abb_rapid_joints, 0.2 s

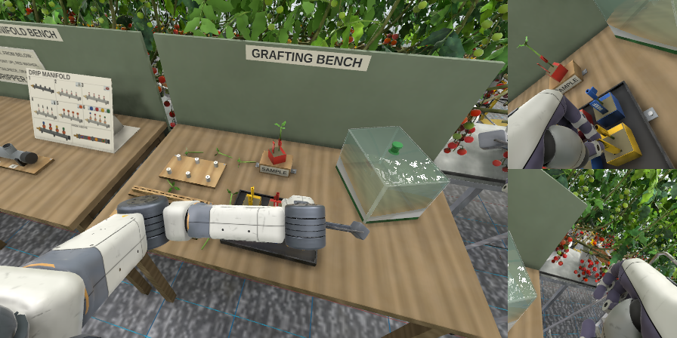R joints 65 72 -55 127 31 -89 74, 549 -376 344, 35 -19 -92, 81 -43 40, 16, tips 17 25 107, 17 69 108, 6 43 74, -10 40 66, -22 39 60. L joints 51 17 -77 112 14 -102 83, 480 -14 121, 6 0 -100, -99 -10 -6, 0, tips 15 -41 125, 16 -54 126, 7 -44 66, -10 -41 59, -21 -41 54. Torso joints 771. Base. Head 15 45. Camera 129 21 665, 68 18 -71, 26 -97 0
T_ROB_R: MoveAbsJ [64.7,71.7,-55.2,126.8,30.9,-89.0,74.1], vmax, fine, tool0;
T_ROB_R: g_MoveTo 15.8;
T_ROB_R: Set_thumb [17.2,25.2,106.7];
T_ROB_R: Set_index [17.0,68.6,108.1];
T_ROB_R: Set_middle [6.0,43.4,73.8];
T_ROB_R: Set_ring [-10.0,40.4,66.2];
T_ROB_R: Set_little [-21.7,39.1,59.8];
T_ROB_L: MoveAbsJ [51.0,16.7,-76.7,112.4,13.8,-101.5,83.3], vmax, fine, tool0;
T_ROB_L: g_MoveTo 0.0;
T_ROB_L: Set_thumb [14.8,-41.4,124.9];
T_ROB_L: Set_index [16.2,-54.0,126.1];
T_ROB_L: Set_middle [6.6,-43.6,66.4];
T_ROB_L: Set_ring [-9.7,-41.4,59.0];
T_ROB_L: Set_little [-21.4,-40.6,53.6];
Set_torso [770.6];
Set_base [0.0,0.0,0.0];
Set_head [14.8,44.9];

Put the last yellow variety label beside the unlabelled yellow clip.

T_ROB_R: g_MoveTo 16.0;
T_ROB_R: Set_thumb [17.1,25.3,106.7];
T_ROB_R: Set_index [16.7,68.3,108.0];
T_ROB_R: Set_middle [6.0,43.4,73.9];
T_ROB_R: Set_ring [-10.0,40.4,66.3];
T_ROB_R: Set_little [-21.4,39.1,59.8];
T_ROB_L: MoveAbsJ [50.9,16.7,-76.8,112.3,13.6,-101.3,83.4], vmax, fine, tool0;
T_ROB_L: Set_thumb [15.7,-47.9,122.3];
T_ROB_L: Set_index [17.3,-47.4,123.4];
T_ROB_L: Set_middle [6.6,-43.5,66.3];
T_ROB_L: Set_ring [-10.0,-40.8,59.6];
T_ROB_L: Set_little [-21.0,-40.6,53.6];
Set_base [0.0,0.1,0.0];
